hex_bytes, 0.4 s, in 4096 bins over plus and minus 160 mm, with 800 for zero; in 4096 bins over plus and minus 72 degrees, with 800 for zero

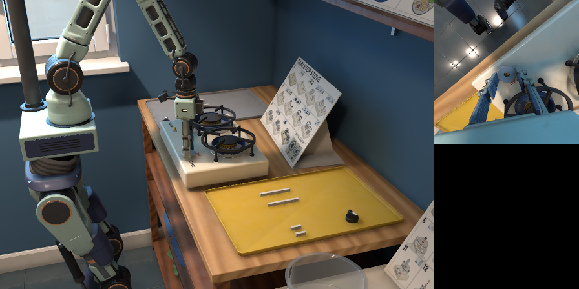R -101 740 1478, 0 100 0, 10 0 99, 46. Base. Camera 1667, 0 44 90, 100 1 0

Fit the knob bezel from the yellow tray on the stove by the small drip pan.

80180184E800800800BB8800800800
